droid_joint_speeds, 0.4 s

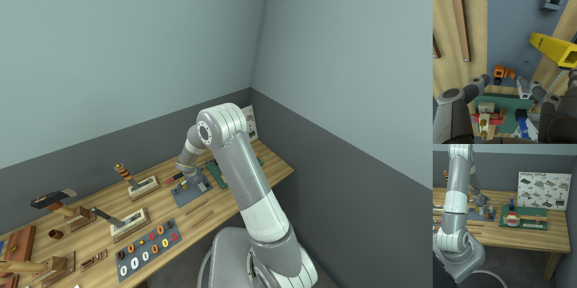R joints -36 44 11 111 -48 34 26, 450 322 73, 15 -11 -98, 71 70 2, 62, tips 0 -44 176, 30 124 157, 0 42 178, -30 124 157. Torso joints 807. Base. Camera 19 166 916, 68 7 -73, 10 -99 0

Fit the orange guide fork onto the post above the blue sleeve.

[-0.27, 0.19, -0.23, -0.11, -0.11, 0.01, 0.38, 0.59, 0.000, 0.000, 0.000, 0.000, 0.000, 0.000, 0.000, 0.000, 0.000, 0.000, 0.000, 0.000, 0.000, 0.000, 0.000, 0.000]
